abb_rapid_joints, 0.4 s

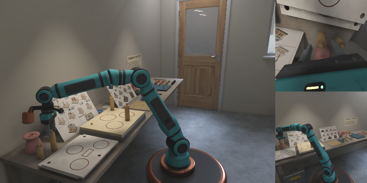R joints -17 24 76 0 80 15, 857 241 128, 0 0 -100, -3 100 0, 62. Base. Camera 331 1277 648, 1 -96 -27, -100 0 -3
MoveAbsJ [-16.8,23.7,76.2,0.0,79.9,15.2], vmax, fine, tool0;
g_MoveTo 62.4;
Set_base [0.0,0.0,0.0];

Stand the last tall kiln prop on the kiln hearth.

MoveAbsJ [-16.8,24.1,79.2,0.0,76.5,15.2], vmax, fine, tool0;
